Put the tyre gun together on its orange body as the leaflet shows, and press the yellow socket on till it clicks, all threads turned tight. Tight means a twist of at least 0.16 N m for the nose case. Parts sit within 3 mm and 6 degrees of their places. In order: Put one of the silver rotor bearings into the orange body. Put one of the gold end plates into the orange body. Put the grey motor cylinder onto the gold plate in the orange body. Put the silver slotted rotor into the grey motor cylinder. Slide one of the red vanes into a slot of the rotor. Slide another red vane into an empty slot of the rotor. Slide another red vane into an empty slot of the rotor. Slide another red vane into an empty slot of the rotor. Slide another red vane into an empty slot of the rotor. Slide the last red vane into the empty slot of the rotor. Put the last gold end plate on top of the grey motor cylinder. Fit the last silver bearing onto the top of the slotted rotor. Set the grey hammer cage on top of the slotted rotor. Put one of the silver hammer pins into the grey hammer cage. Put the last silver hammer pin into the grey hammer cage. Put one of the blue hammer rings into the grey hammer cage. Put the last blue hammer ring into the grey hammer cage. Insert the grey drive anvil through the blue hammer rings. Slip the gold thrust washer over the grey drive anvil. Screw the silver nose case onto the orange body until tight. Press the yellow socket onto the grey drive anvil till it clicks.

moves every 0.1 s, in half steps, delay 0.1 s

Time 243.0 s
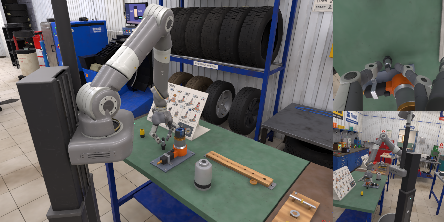C524 R494670546503600501589497545031t500472676i530624657m500526678r470625657e493512502

R500508500
R500506500
hold
hold
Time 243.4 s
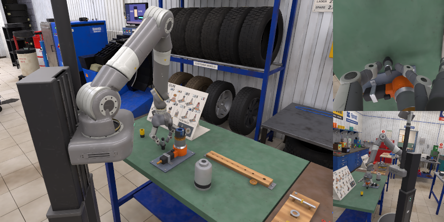C524 R494673546503600502589497545031t500472676i530624657m500526678r470625657e493514503

R500500498t500505500m500496500
Rt500506500m500495500
R500500500t500506500m500495500
Rt500506500m500495500
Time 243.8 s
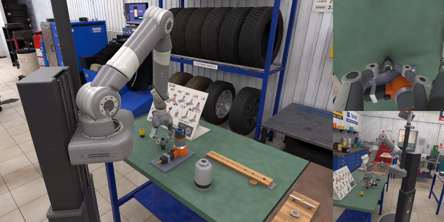C524 R494673545503600502589497545024t500476676i530624657m500523678r470625657e493514503

Rt500506500m500495500
Rt500501500m500495500
Rt500503499m500497499
Rt500507497i500496503m500491496r500496504
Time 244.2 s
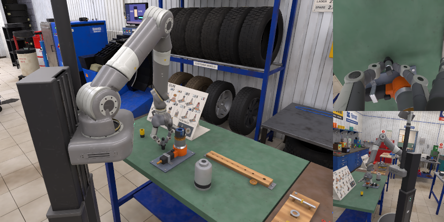C524 R494673546503600502589497545017t500479677i530624657m500519679r470625657e493514503

Rt500512495i500493506m500485493r500493506
Rt500513495i500492506m500483493r500493506
Ri500492506r500492506
Ri500492506r500492506
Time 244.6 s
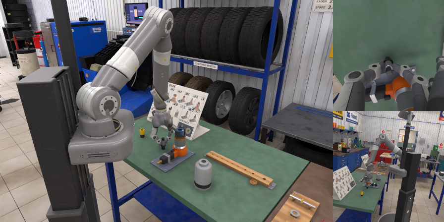C524 R494673546503600502589497545014t500481676i530617663m500518678r470618662e493514504

R500498500i500492505r500492506
R500494500i500492505r500492505
R500488500i500492505r500492505
R500480498i500492505r500492505
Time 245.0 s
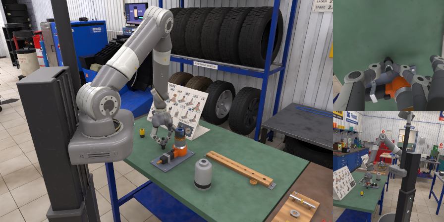C524 R494672546503600502589497545014t500481676i530607670m500518678r470608670e493513503

R500476498i500492505r500492504
R498478500
R500482500
R500488500r500495502
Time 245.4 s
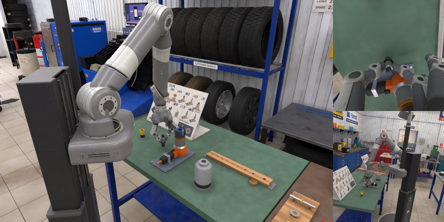C524 R494668546503600502589496545014t500481676i530599675m500518678r470599674e493510500

hold
hold
hold
R500484500
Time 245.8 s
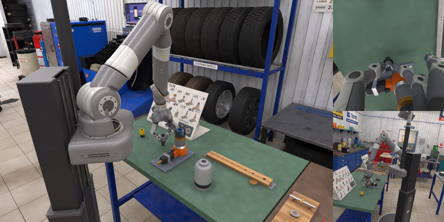C524 R494667546503600502589497545014t500481676i530598675m500518678r470595676e493510499

R502466498500502500500
R504446496500506500500e496468462
R506430494500508500500e492460450
R512418491500508498500e487454441
